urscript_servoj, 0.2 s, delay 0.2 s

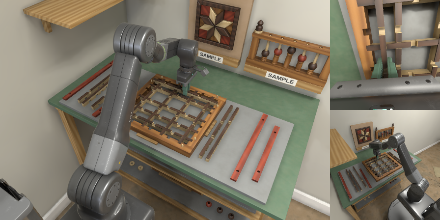R joints -9 52 60 0 68 99, 688 37 872, 0 0 -100, -100 0 0, 11. Torso joints 395. Base. Camera -165 -384 1661, 61 39 -69, 53 -85 -1
servoj([-0.1623, 0.9101, 1.0449, 0.0001, 1.1846, 1.7348])
rq_move(230)
set_torso([0.395])
set_base([0.000, 0.000, 0.0000])

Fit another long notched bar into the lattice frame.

servoj([-0.1639, 0.9230, 1.0519, -0.0007, 1.1643, 1.7369])
rq_move(255)
set_base([0.000, 0.000, 0.0004])
